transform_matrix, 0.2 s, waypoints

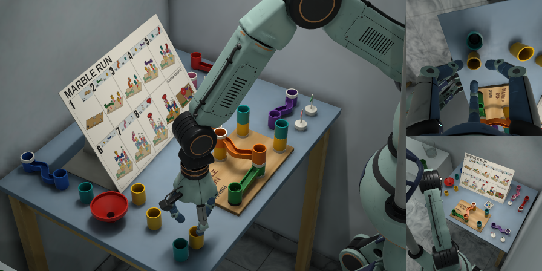R 292 412 87, 0 1 -100, 82 -57 0, 48, tips 0 -32 147, 28 16 147, -28 16 147. Base. Camera -347 1207 1202, 47 -60 -65, -80 -61 -1
matrix: 0.574 0.819 0.002 0.292 0.819 -0.574 0.008 0.412 0.007 -0.003 -1.000 0.087; gripper: 0.048; thumb: 0.000 -0.032 0.147; index: 0.028 0.016 0.147; middle: -0.028 0.016 0.147
base: 0.000 0.000 0.000

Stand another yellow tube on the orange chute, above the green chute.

matrix: 0.574 0.819 0.002 0.293 0.819 -0.574 0.008 0.412 0.008 -0.003 -1.000 0.078; thumb: 0.000 -0.031 0.146; index: 0.028 0.016 0.146
